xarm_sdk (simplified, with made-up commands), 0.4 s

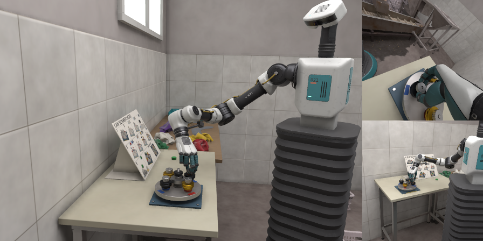R 428 -401 949, -1 0 -100, 54 84 0, 25, tips 14 28 124, 24 68 125, 6 69 125, -10 40 65, -22 39 58. Base. Camera 1339 200 1379, -80 -57 -20, -59 81 2
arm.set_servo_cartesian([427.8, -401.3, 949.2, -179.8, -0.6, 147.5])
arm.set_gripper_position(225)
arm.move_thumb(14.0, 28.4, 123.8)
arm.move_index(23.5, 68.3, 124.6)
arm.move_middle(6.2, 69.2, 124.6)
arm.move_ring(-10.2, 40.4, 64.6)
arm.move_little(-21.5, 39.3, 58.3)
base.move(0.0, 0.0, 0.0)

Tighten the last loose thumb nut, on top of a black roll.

arm.set_servo_cartesian([426.0, -399.8, 949.9, -179.8, -0.1, 106.9])
arm.set_gripper_position(80)
arm.move_thumb(15.7, 37.1, 121.4)
arm.move_index(23.2, 64.8, 123.8)
arm.move_middle(6.3, 64.6, 123.6)
arm.move_ring(-10.2, 40.3, 60.5)
arm.move_little(-20.7, 40.0, 54.3)
base.move(-0.1, 0.0, 0.0)
